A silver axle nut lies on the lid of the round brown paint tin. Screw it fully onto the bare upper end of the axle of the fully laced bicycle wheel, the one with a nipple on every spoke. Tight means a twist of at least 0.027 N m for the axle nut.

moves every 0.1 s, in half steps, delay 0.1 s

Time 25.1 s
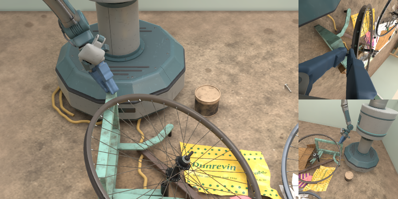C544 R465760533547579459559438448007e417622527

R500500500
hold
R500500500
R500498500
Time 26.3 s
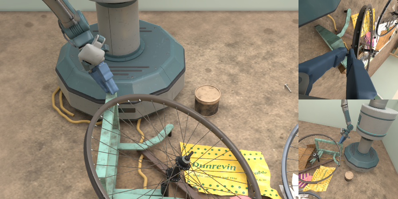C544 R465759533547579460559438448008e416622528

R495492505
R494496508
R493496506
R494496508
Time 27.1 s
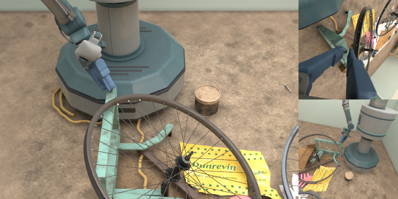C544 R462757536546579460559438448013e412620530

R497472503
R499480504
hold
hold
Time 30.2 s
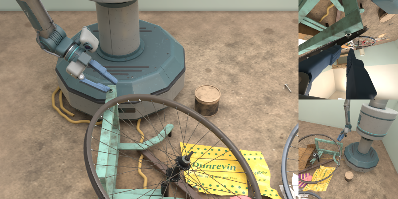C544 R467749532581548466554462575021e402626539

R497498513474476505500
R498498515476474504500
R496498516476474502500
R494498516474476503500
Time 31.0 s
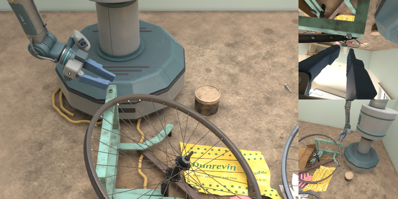C544 R464749538589541480524496597024e399629543

hold
R501498504498498501500
hold
R500498500
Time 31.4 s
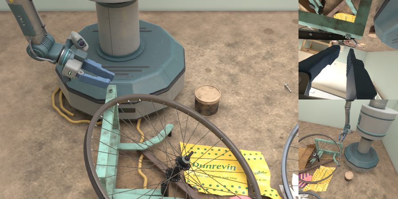C544 R464749539590541482520500598024e399629543

R500502500
R503514497
R507526494
R507532496
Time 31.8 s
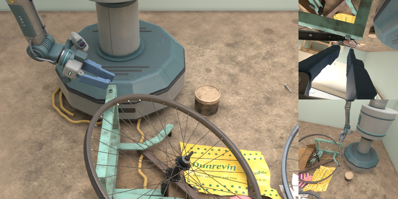C544 R464752539590541482520500598024e401632544

R506530498
R502516499
R500504500
hold
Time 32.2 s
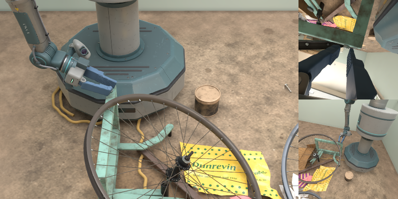C544 R465757538590540482519500598024e402636545

hold
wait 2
R504498499500498500497
R507500496500496500500
R509502496500496500500
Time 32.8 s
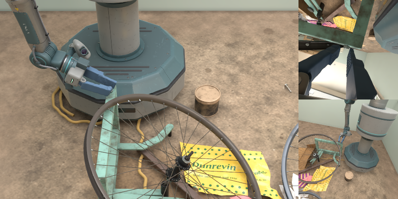C544 R466757538590541483519500598022e403636544

hold
R502500499
R500500500
hold
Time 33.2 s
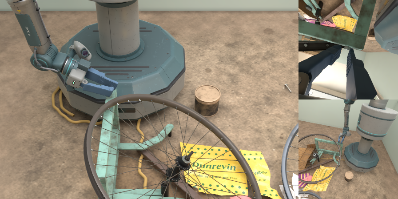C544 R466758537590540484517500598021e404637543

R500500500
hold
R502500501
R501498502
hold
R502498499
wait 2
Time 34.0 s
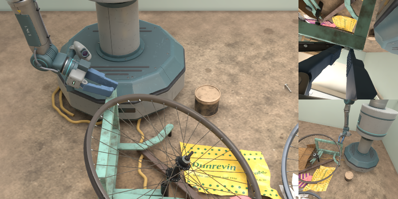C544 R466758537590540484517500598021e405637543

hold
R501498502500500500491
hold
R500498500501498502500
hold
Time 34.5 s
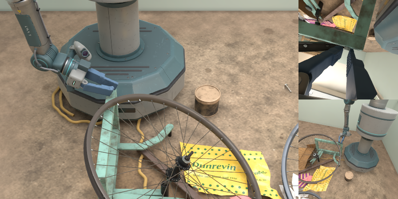C544 R466758537590541485517500599014e405637543

hold
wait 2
R501498502498500501505
hold
hold
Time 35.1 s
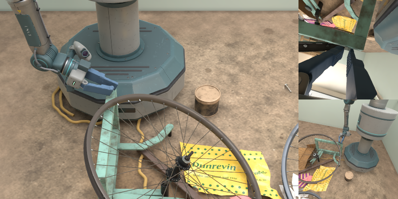C544 R466758537590541485517500599015e405637543

hold
hold
R504498501
R506498500
hold
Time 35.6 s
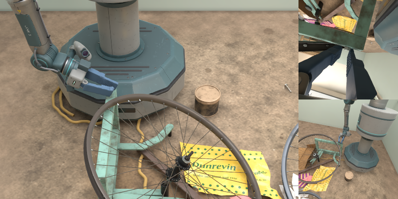C544 R467758537590541485517500599019e405637543

R502498499
R500498500500500500493
hold
R500498500
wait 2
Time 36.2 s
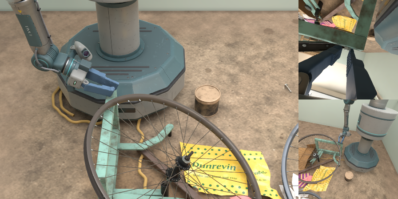C544 R467758537590541485517500599019e405637543

hold
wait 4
R500498500500500500495
hold
hold
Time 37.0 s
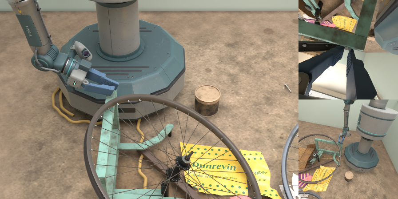C544 R467758537590541485517500599014e405637543

hold
hold
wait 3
R503480495
R508458490
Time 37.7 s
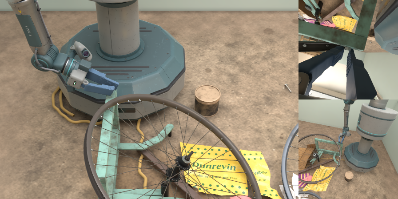C544 R467758537590541485517500599014e405636542

R512432482
R517412477499500498500
R525402469500502500500
R537406461499504502500
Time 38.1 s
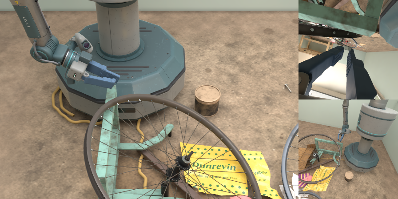C544 R470742533589542484517500599014e406618533

R550422446496508507500
R561442432495514512500
R568466427494518516500
R569486424493518522500
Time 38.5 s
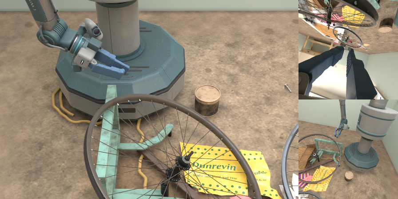C544 R481727520584549477524504597014e423601520

R567502425493518527500
R566516427491518529500
R563530426491516529500
R563542424493514529500
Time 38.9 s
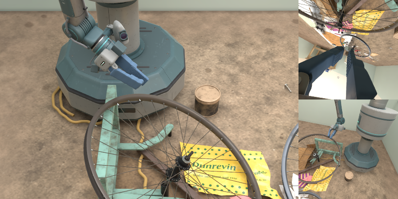C544 R495730504569563465534514593014e451595511

R562548422495510522500
R563550424496508516500
R566548427495508512500
R571544430496508509500
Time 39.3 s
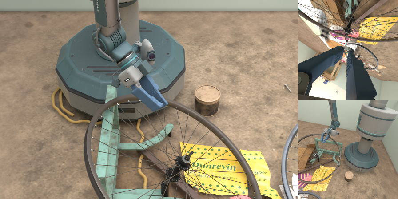C544 R508740487557571459538522590014e474601511

R575538437496508507500
R576530443495508505500
R564520459497508503500
R545512474
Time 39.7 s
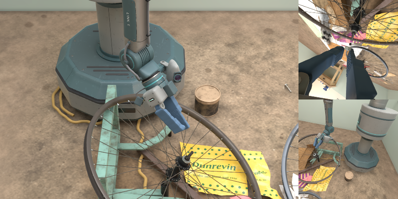C544 R524748474551573454541526587014e489607515

R522504488
hold
R500498500
hold
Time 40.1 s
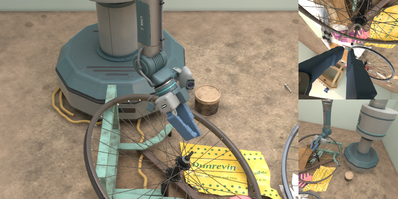C544 R528750472550573453542526587014e492609516

R500500500
R502508501
R506520500
R513532501
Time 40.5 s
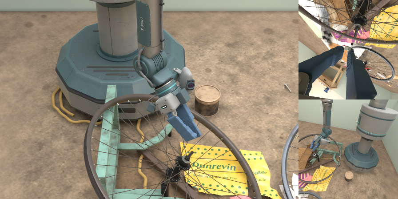C544 R529751472550573453542526587014e492612516

R516538500
R515534500
R510524499
R504510501
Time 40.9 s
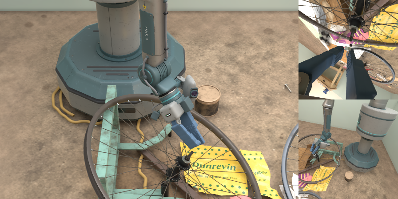C544 R532759471551573453542526587014e494620519

hold
hold
hold
R500498500
R499502498
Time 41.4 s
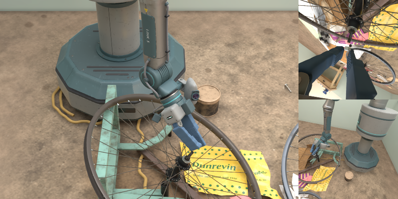C544 R532761471550573453542526587014e494620519

R498506499
R497506497
R497504497
R498502499
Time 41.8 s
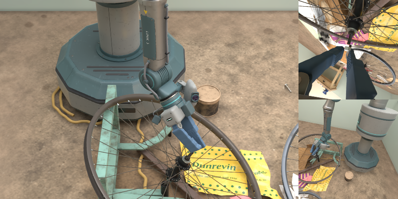C544 R532762470550573453542526587014e493623520

R498500501
hold
R498498501
hold
R498498501
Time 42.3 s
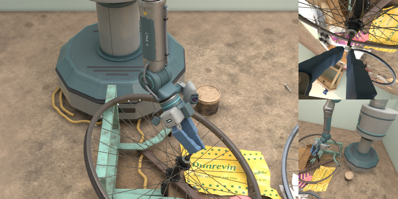C544 R532763470550573453542526587014e493623520

hold
R498498501
hold
R500500500
hold
R499498502
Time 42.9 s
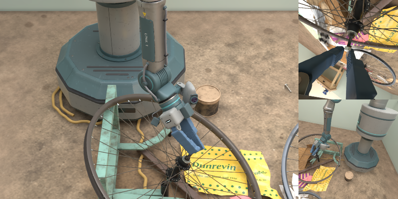C544 R531764470550573453542526587014e493624520

hold
R498498501
R498500501
hold
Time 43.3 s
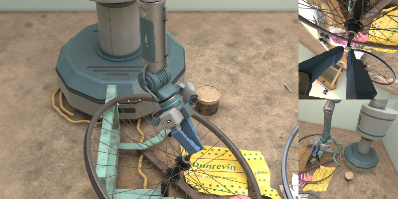C544 R531764470550573453542526587014e493624520

R501496502
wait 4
R498498501
hold
R500498500
